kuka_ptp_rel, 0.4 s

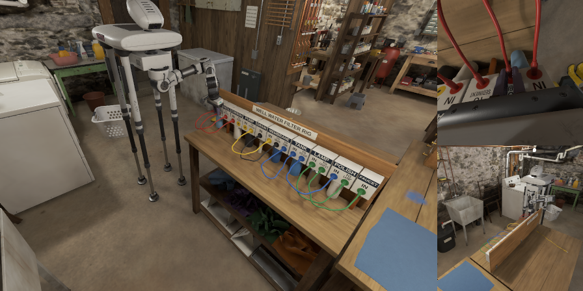R joints -90 101 84 128 89 96 52, 581 211 1001, 1 25 -97, -100 1 0, 11. Torso joints 668. Base. Camera 1477 -628 1625, -58 56 -59, 67 74 4

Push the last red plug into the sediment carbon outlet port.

PTP_REL {A1 -0.63, A2 -0.27, A3 -0.10, A4 -0.35, A5 -0.09, A6 -0.22, A7 0.96}
GRIP(24.5)
SET_base({forward 0.0, left -0.3, turn_left -0.06})
